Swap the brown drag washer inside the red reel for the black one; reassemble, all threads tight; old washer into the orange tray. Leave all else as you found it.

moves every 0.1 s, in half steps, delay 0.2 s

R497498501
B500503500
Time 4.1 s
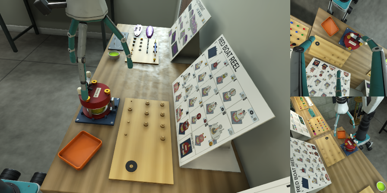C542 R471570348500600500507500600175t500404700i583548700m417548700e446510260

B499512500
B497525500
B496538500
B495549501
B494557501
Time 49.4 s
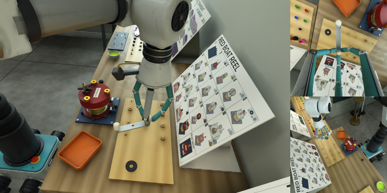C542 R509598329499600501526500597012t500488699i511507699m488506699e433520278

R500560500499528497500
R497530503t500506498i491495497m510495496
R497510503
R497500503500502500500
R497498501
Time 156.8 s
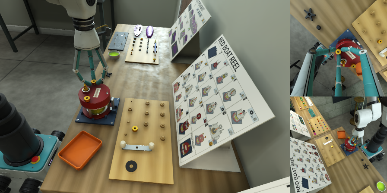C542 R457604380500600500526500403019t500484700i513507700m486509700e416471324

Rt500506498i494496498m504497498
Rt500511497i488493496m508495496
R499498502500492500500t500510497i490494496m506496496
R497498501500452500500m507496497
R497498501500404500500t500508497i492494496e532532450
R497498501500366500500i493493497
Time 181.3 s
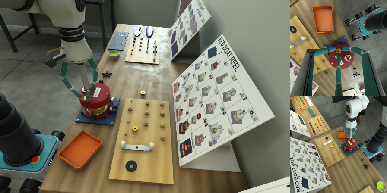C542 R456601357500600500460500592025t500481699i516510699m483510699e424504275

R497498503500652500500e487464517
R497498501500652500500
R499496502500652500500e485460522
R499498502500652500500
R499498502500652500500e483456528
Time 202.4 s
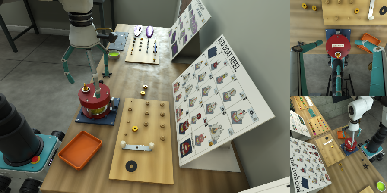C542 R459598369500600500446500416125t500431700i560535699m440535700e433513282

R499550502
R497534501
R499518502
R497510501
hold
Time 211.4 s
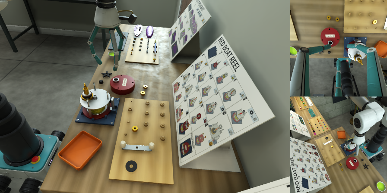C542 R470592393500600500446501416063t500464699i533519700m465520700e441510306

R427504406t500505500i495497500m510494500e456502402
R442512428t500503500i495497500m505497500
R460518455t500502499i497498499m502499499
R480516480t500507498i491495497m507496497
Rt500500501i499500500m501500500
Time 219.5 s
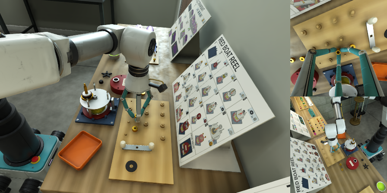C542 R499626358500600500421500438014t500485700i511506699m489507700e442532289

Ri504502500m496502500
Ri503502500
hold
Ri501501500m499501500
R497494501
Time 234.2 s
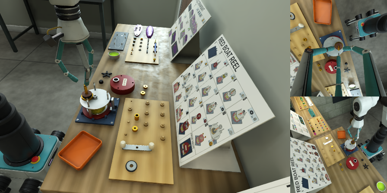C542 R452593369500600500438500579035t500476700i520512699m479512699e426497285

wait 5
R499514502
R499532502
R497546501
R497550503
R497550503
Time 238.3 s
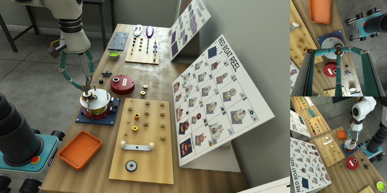C542 R452599369500600500438500579022t500484698i515509698m484509699e428500285

R527454474500498500500
R554460448500496500500
R579472421500494500500e480522447
R597488404499494502500e482530446
R606496395498492499500e486534452
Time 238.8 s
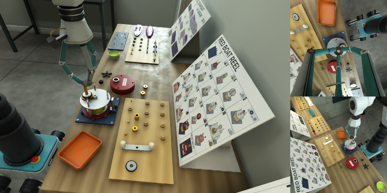C542 R459591362500600500437500577022t500484698i515509698m484509699e424499279

R609498394498492499500e489538455
R610498392498492499500e494536466
R610496392498494499500e499536474
R610498392498492499500t500508498i489493496m512493496e505534482
R610502392499492497500e509534488
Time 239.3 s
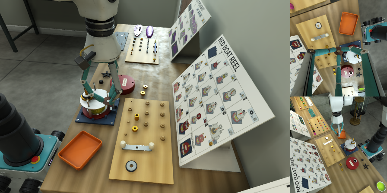C542 R482591339499600501433499574022t500484698i515509699m484509699e422506271

R609512394499492497500e514534497
R602532402499494497500t500509497i487493495m514492495
R591564413498494499500t500510497i486492495
R571594431498492499500
R545622455499492497500e526564504
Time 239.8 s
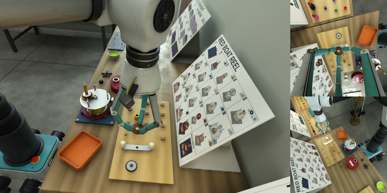C542 R505595317499600501429499570022t500484699i515509698m484509699e426514270

R524622477
R507600492497496497500
R500564500499496497500
R499532502
R497512503
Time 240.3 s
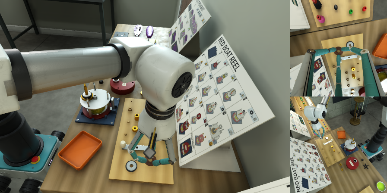C542 R511618311499600500426500567022t500484699i515509698m484509699e430525271

hold
hold
hold
R499518502
R497538501
R497542501
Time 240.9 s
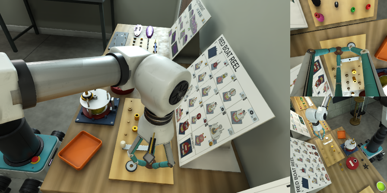C542 R511620311500600500425500567022t500484699i515509698m484509699e430527271

R497530501
R499512502
R497506501
hold
hold
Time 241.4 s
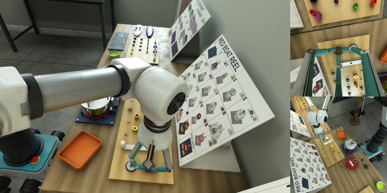C542 R511626311500600500425500567022t500484699i515509698m484509699e431530271

hold
Rt500509497
Rt500506498i491495497m510494497
Rt500499500i499499500m502499499
Rt500494501i504502501m497502501
Rt500493501i505503501m496503501
Rt500493501
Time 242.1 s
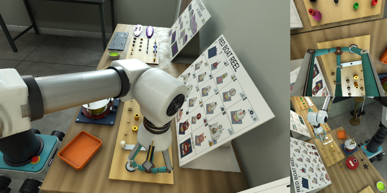C542 R511627311500600500425500567022t500484698i515508699m484509699e431530271

Rt500498500m498501500
hold
R499496504t500501500
R499492504
R497484503
R489464502e491482495
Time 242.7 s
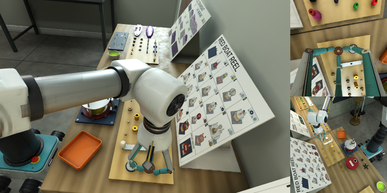C542 R511627311500600500425500567033t500477699i520511699m480511700e431530271

R476448501e480472484
R447450503e467468468
R426468504e457474456
R426490504e464488460
R444502502
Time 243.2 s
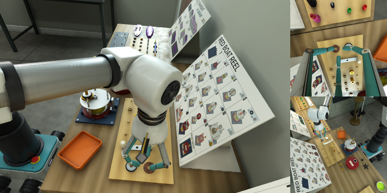C542 R504619311501600500425500567033t500477699i520511699m480511700e426525266

R469502503
R486502503
hold
hold
hold
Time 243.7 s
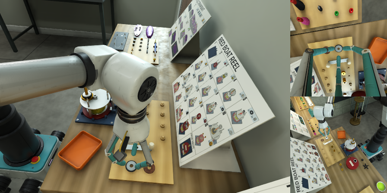C542 R497620311500600500425500567033t500477699i520511699m480511700e422524262

R497518501
R497538501
R497544501
R497532501
R497516501
hold
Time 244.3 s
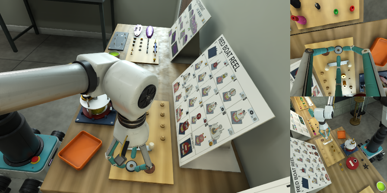C542 R497625311500600500425500567033t500477699i520511699m480511700e423527262

R497502501
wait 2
Rt500505500i496498500m504498500
hold
Rt500505500
Rt500504500i495497500m505497500
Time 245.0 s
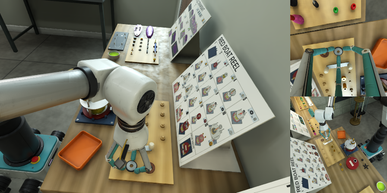C542 R497627311500600500425500567032t500478699i520511699m480511699e423528262

Rt500501500i499500500m501499500
Rt500505499i494496498m507495498
Rt500508498i491495497m510494497
Ri491495497m510494497
Rt500508497i490494496m512493496
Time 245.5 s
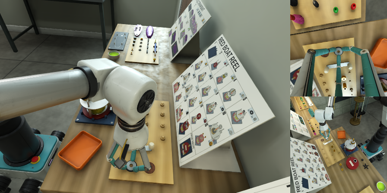C542 R497627311500600500425500567022t500484699i515509699m483510700e423528262

Rt500509497i488493496m513492496
R497500501t500511496i487492495m514491495
R497498501t500512496i486492495m516490494
R497496501t500513496i485491494m517490494
R497492501
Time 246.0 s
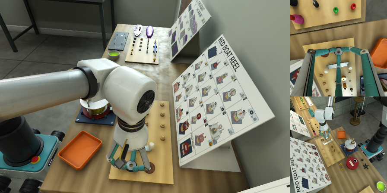C542 R497627311500600500425500567022t500484699i515509699m483510700e423528262

R499486502
R499480502
R499460504
R497434503e493470502
R496400505e489456500
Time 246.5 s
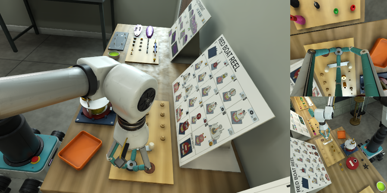C542 R497624311500600500425500567022t500484699i514509699m483510700e423527262

R493374508e484446502
R481364523e485446505
R466368543t500491504i509505505m492505504e485446507
R446388569t500491503e484448509
R442426574i507504503e491460512
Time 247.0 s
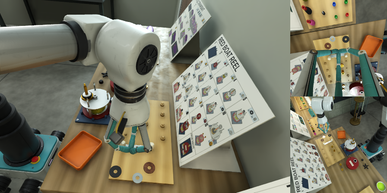C542 R496603313500600500425500567000t500494696i505503695m495503696e420518262

R458462553
hold
R493496508
hold
hold
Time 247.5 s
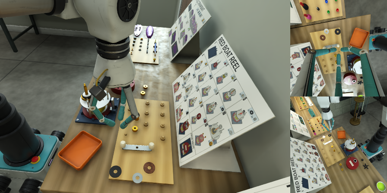C542 R488591323500600500425500567017t500485699i513507699m487508700e418510264

R495520485500486500500t500496500i504502500m496502500
R492546469500472500500t500492500i507504500m493504500
R490576449500456500500
R489592438500446500500e479556455
R488598436500442500500e480558458
R488592442500444500500e480554462
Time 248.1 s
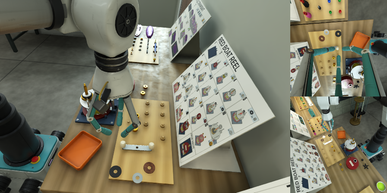C542 R487600318500600500415500553032t500477699i519511699m480511700e416517259

R489574457499454497500e483540472
R492552471499468497500e489532483
R496528488e495514492
R497512497500492500500e498510495
hold
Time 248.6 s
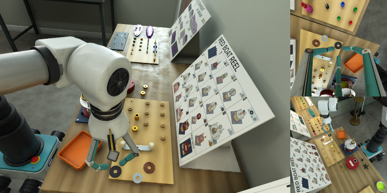C542 R485615308500600500403500523033t500477699i520511699m480512700e413524253

hold
hold
R499508502
R502522501
R503538499
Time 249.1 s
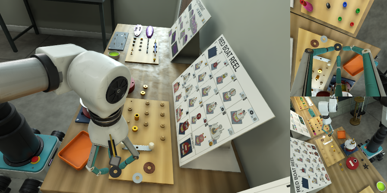C542 R485617307500600500402500520033t500477699i520511699m480512700e413525253

R504546500
R503542499
R500532500
R499518502
R499508502
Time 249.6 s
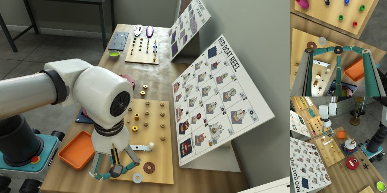C542 R486626307500600500402500520033t500477699i520511699m480512700e414528253

hold
R497504501
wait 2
Rt500504500i496498500m504497500
hold
Rt500504500
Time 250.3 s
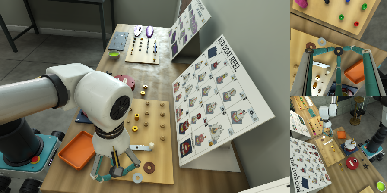C542 R486627307500600500402500520033t500478699i520512699m480512699e415529253

Rt500504500m504497500
Rt500504500i496498500m504497500
R497504501498502499500i496498500m504497500
Ri496498500m505497500
hold
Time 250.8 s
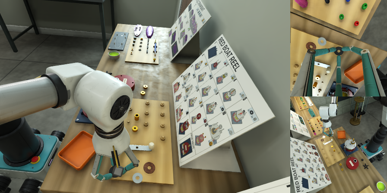C542 R486627307500600501402500520025t500484699i517509699m481512700e415529253

R498504499t500502499i497499499m504497498
Rt500507498i491495497m509494497
Rt500511496i486492494m515491494
Rt500512496i484491494m515490494
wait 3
R497500501
R497498501
R497494501
R497488501
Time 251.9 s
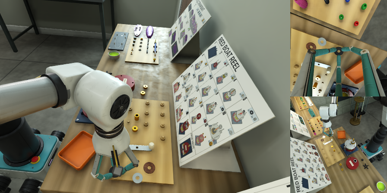C542 R486627307500600500402500521023t500485699i515510699m483510699e415529254

R497478501500500500500
R497458501e494478500
R497432503
R496402505
R494378510
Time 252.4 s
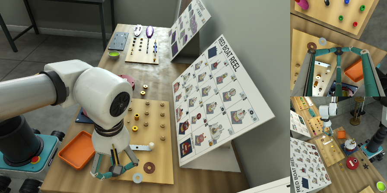C542 R486623306500600500402500521023t500485699i515510699m483510699e414526253

R486366525e487452506
R475370544e492444514
R460390572e498444521
R446418597e509454527
R437448615e518462532
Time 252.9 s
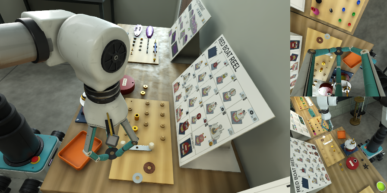C542 R484599311501600500402501521022t500485699i515510699m483510699e411516255

R431474624e526470538
R429488629e530470544
R427496630e535472550
R428498631e539470560
R428498631e540470564
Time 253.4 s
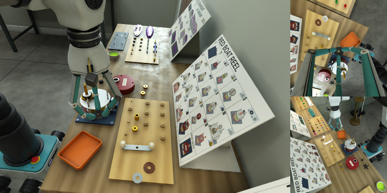C542 R471590335501600499402501521022t500485699i515510699m483510699e416507264

R429498629e540472569
R429502623e537470572
R440508606
R455516577
R473518548
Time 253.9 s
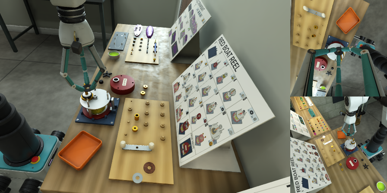C542 R458590359501600499402501521022t500485699i515510699m483510699e423501276

hold
hold
R497498501502500501500
R497498501
hold
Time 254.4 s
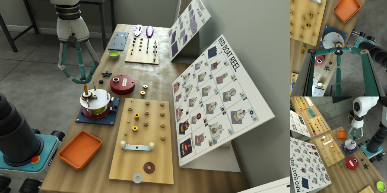C542 R452593369500600500402500521022t500485699i515510699m483510699e427500284

hold
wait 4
R500506500
R500514500
R500516500
R500514500
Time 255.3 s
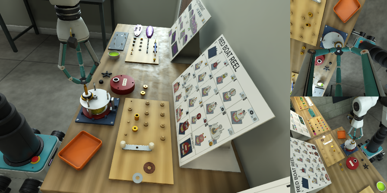C542 R452594369500600500402500521022t500485699i515510699m483510699e428501283

R499512502
R497514501
R497524501
R497536501
R499546502e511518504
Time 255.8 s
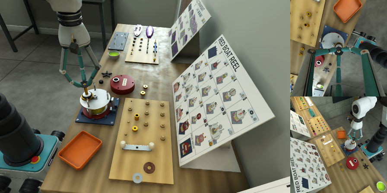C542 R452598369500600500402500521022t500485699i515510699m483510699e429503283

R499548504e512518507
R499538504e510516506
R497526503e507516498
R497516501
hold
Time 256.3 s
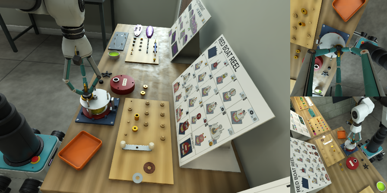C542 R453606369500600500402500521022t500485699i514510699m482510699e431506284

R499504502
R499500502
hold
hold
hold
hold
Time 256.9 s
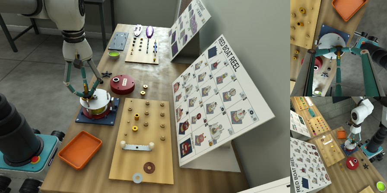C542 R453608369500600500402500521022t500485699i514510699m482510699e431507284

R497498501498500499500t500510497i487491495m515492495
Rt500504499i494495498m509496498
Rt500496500i502500500m501500500
Rt500493500i504501500m499501500
Rt500493501i505502501
Rt500497501
R499496504i501500500
R499492504
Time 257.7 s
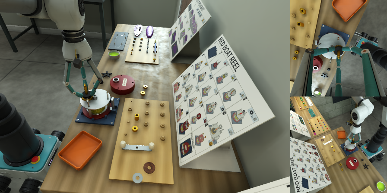C542 R452608368500600500402500521029t500478699i518510699m482510699e432507284

R499478504
R497458503
R497442501
R497432501
R508432490500508500500e476474484
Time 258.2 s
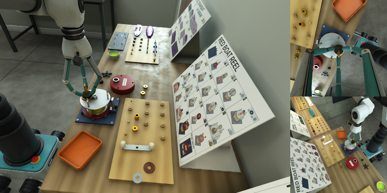C542 R452604369500600500402500521031t500478700i519511699m481511699e430505284

R522438470500520500500e470476473
R544452442500536500500e465488457
R565470414500548500500e465506441
R582486392500558500500e465518435
R590496382500560500500e467520440
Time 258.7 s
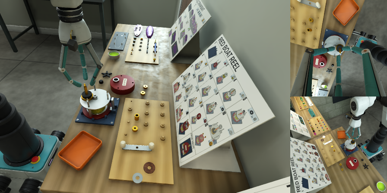C542 R456592364501600500404501529031t500478700i519511699m481511699e425500280

R589498380498562499500e471520448
R589498380498560499500e477520459
R589498380498560499500e481520465
R591498380498560499500e485520471
R591500380498562499500e491522477
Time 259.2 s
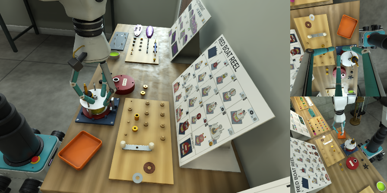C542 R474591340500600500425500567031t500478700i519511699m481511699e419504268

R588506382498562499500e499524485
R584526387498560499500e508530490
R578554397499560497500e515534495
R562584417499560497500
R544610442499558497500
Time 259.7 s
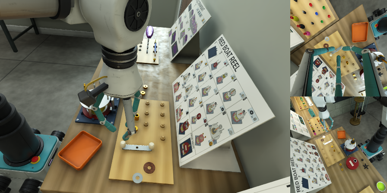C542 R494593313499600501465499594031t500478700i519511699m481511699e418510264

R524610466498552499500
R509592486498540499500e518538503
R501560496499526497500
R499528502
hold
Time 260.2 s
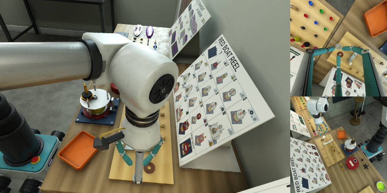C542 R502613302499600500500500600031t500478700i519511699m481511699e422517264

hold
hold
hold
R499512504t500503499i497499499m503499499
R499526504t500508498i491495498m509495498
R499542504t500503499i498499499m502499499
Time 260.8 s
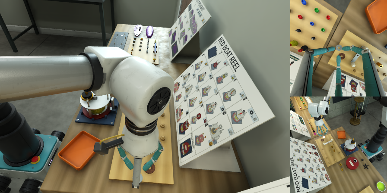C542 R502617302500600500505500600030t500478700i519510699m481511699e422519264

R499550502t500498501i502501501m497501501
R499542502
R499530502
R499514502
R497508501
